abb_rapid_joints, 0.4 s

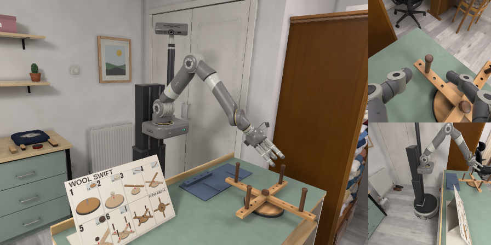R joints -2 34 6 105 82 25 -35, 749 193 240, 56 48 -68, 68 -74 4, 60, tips 0 -42 176, 30 125 157, 0 40 178, -30 124 158. Torso joints 850. Base. Camera 1265 -997 710, -69 68 -25, 70 72 4
MoveAbsJ [-1.6,33.8,6.1,104.8,82.5,24.9,-35.0], vmax, fine, tool0;
g_MoveTo 59.5;
Set_thumb [0.0,-42.5,175.9];
Set_index [30.3,124.7,156.9];
Set_middle [0.0,40.3,178.0];
Set_ring [-30.3,123.7,158.0];
Set_torso [850.4];
Set_base [0.0,0.0,0.0];

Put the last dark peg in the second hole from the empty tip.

MoveAbsJ [-1.9,32.9,5.6,104.8,79.9,25.5,-32.5], vmax, fine, tool0;
g_MoveTo 59.8;
Set_thumb [0.0,-42.4,175.8];
Set_index [30.3,123.7,157.1];
Set_middle [0.0,40.4,178.0];
Set_ring [-30.3,125.7,156.6];
